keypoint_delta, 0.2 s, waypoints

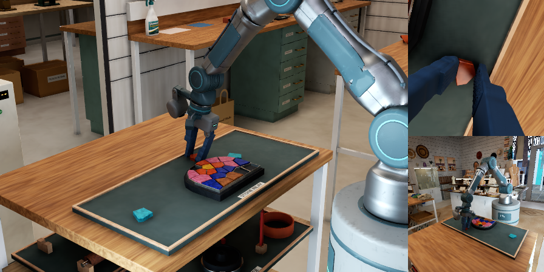R -44 606 1455, -19 97 15, -78 -25 57, 27. Base. Camera 1516, 0 35 93, 100 1 0

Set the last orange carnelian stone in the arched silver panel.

R500478500491498506508503493
